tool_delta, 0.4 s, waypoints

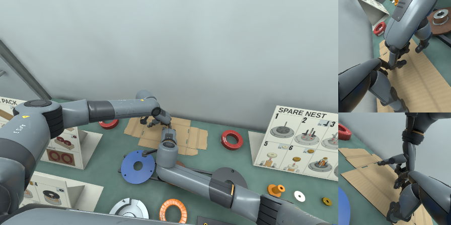R -13 688 354, 2 98 17, 7 -17 98, 22, tips 17 20 107, 26 73 109, 6 44 75, -13 40 67. L -48 689 439, -25 97 7, -97 -25 0, 72, tips 17 13 122, 29 -109 122, 6 -44 75, -13 -40 67. Base. Head 6 52. Camera 718, 0 79 62, 100 0 0

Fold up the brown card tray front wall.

R504492501501500500500t500500500i500500500m500500500r500500500 L508507512494500501497t500500499i500504501m500500500r500500500 B500500500 E499499
